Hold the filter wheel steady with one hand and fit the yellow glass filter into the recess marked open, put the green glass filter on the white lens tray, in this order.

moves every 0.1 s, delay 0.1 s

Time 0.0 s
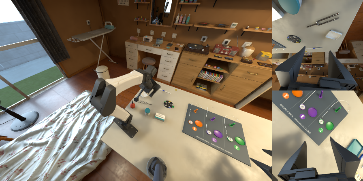C545 R649632277508589545581468549075 L528632377538585536442492581075

hold
R502498509501496498500 L506497502498497498500
R505495522502489496495 L515493505494492494497
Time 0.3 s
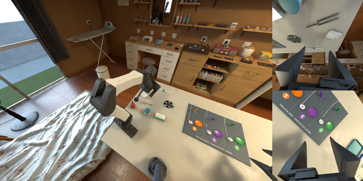C545 R649632278508589545581468549075 L528632377539585536442492581075

R508491542503480493500 L529486512490485488500
R509488562505473489491 L542480518487479481496
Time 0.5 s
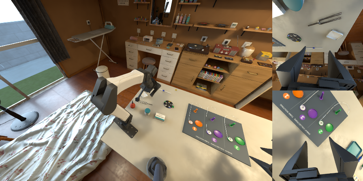C545 R650632283506588546575465556070 L532631378540585534436500576072

R504488574507469488500 L550478523485475477500
R497492579507467488491 L554480527483474474496
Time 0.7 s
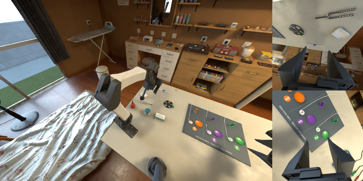C545 R651630294504586550562458567061 L540627381546582533426515566068

R489496581507467489500 L555483528481475474500
R481499581507468489491 L553486529479476475495
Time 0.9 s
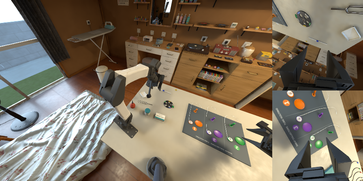C545 R650629308500584554545452575052 L549625386553578532421533552064

R473500579507470490500 L552489529476477478500
R467501576508471490491 L552492529473478481496
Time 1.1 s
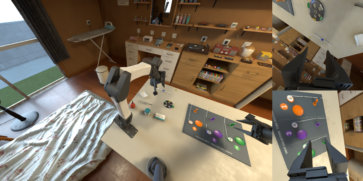C545 R647629317497583556532448579043 L555623389558576530420545540059

R461501573508471491500 L552496528470479484500
R455501571508472492491 L552500527468479487495
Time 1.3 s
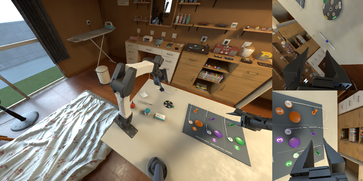C545 R640629332491580559512442581034 L566622394563574524422561516055

R449500568508472492500 L551504527467479489500
R445500562508473493491 L550508526466479492496
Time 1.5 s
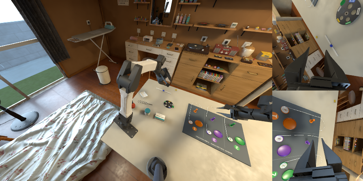C545 R632629344485579560497439579025 L575622399566573518427568494050

R441500558508474493500 L548512524466478495500
R439502555508474494493 L547515524465478498496
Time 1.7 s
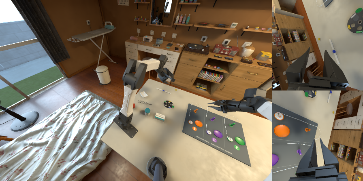C545 R623629354479576561482436574016 L583624404567573512432567471046

R435506551508475494500 L544519522466478502500
R432511545508475495492 L542523523467477506495
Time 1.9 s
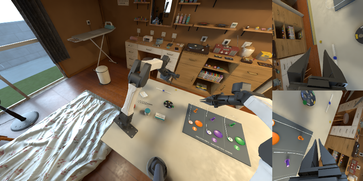C545 R613629363474574562469433567008 L590626408566575507437560450042

R430520539508477495500 L538529521469476510500
R431529535508478496500 L534536518470475513496
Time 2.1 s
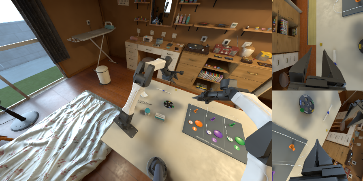C545 R602631369468572561459431560000 L597629412562578501443546432037

R438537528507481497500 L528542513473475513500
R449542519505484497500 L522546509476477511500
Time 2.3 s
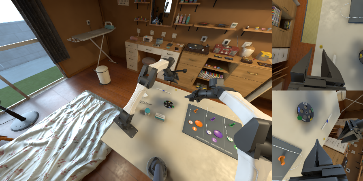C545 R591637374463571560451430552000 L602636415556583496451530418033

R462539511503488498500 L516541506481481507500
R471533507503491499500 L513534505486485504500
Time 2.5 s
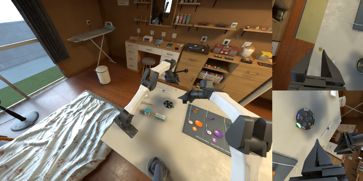C545 R585643376460570559446430547000 L605643416553585492461516409033

R480525503 L509524504491490502500
R488519501
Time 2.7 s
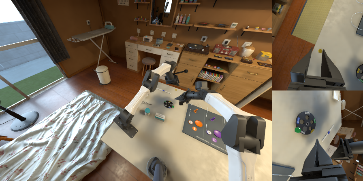C545 R581646378458569559445429543000 L606646417552585491467510406033

L505510501
R495514497
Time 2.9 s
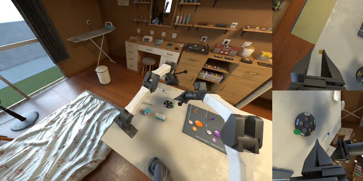C545 R581646378458568560444429543000 L606647417552585491469509406033

hold
R495512497
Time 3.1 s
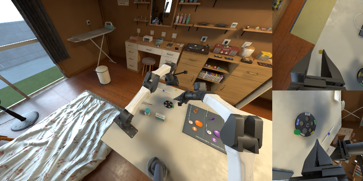C545 R581647378458569559444429543000 L607647418552585492469510406033

hold
hold
hold
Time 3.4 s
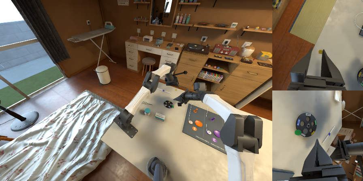C545 R580647378458569559444429543000 L607647418553585492469511406033

R495514498 L500508493499502502500
R494519497498499500500 L499508490501504502500
R493525496498500500500 L498509489501505502500
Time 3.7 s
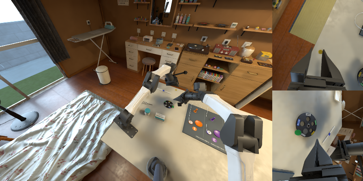C545 R580648378458569559444429543000 L607647418553585492468511406033

R493527496 L496507491
R495526496 L498500496
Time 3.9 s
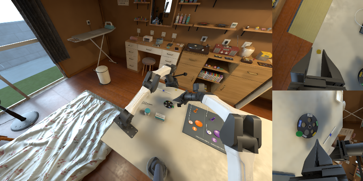C545 R579651377458569559444429543000 L606650416551585490465510407033

R496521497499501500500
hold
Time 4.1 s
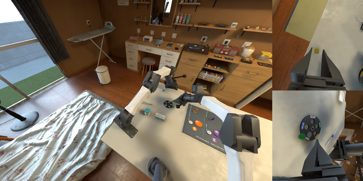C545 R579653377458569559444429543000 L606652415550586489465509407033

R497512498
R497509498
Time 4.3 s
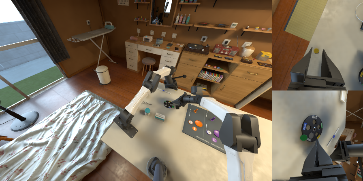C545 R579655377458569559445429543000 L605654414549586488464507407033

L504483503
hold
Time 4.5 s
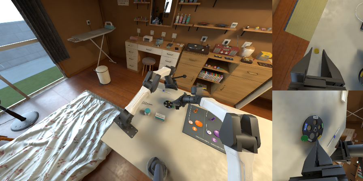C545 R579655376458569559445429543000 L605654414549586488464507407033

hold
R497508502 L503492503503501498500
R497511504 L503500503502501499500
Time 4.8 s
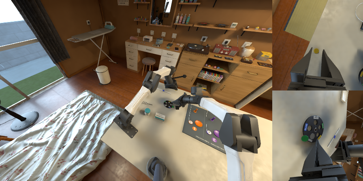C545 R579656376458569559445429543000 L605654414549586488464507407033

R498516503 L503507502501500500500
R499518501498501500500 L501514501500500501500
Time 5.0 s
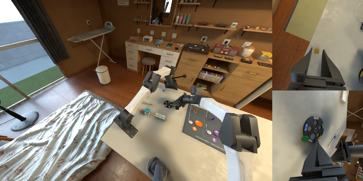C545 R578657377458569558445429544000 L605653415549586489464508407033

R500520498497501499500 L499520500499500502500
R501526493494501498500 L498525497497500503500
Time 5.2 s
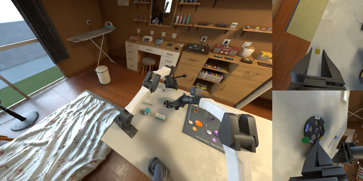C545 R578658377458569559445429544000 L606654415550586489464509407033

R502532490492501497500 L497528496
R503537487490501497500 L497528496496500504500
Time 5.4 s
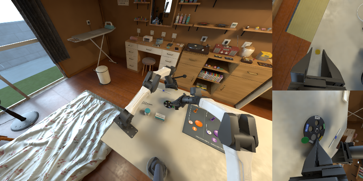C545 R578658377458569559445429544000 L606656415549586489464508407033

R505541484489501496500 L498523496
R505545481487501496500
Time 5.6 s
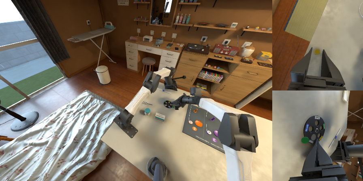C545 R578658377458569559445429544000 L605658415548587488464507407033

R504547479
R504549478486501495500
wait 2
L498517498499500503497
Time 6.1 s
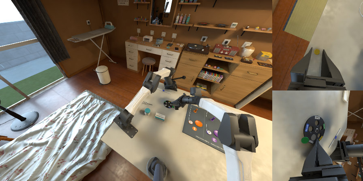C545 R578658377458569559445429544000 L605658415549586487464506407033

R506549478
L498517498499500503497
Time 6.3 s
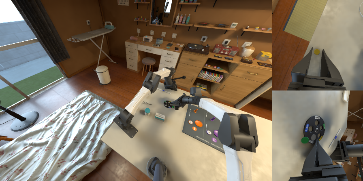C545 R578658377458569559445429544000 L605658415549586487464506407030

hold
L498517498498500503497
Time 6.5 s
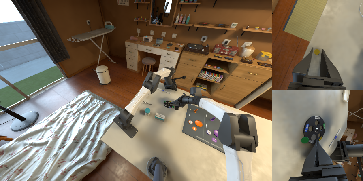C545 R578658377458569559445429544000 L605658415549586487464506407027

hold
L498517498499500503497
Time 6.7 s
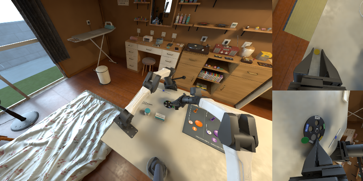C545 R578658377458569559445429544000 L605658415549586487464506407025

hold
L498517498499500503497
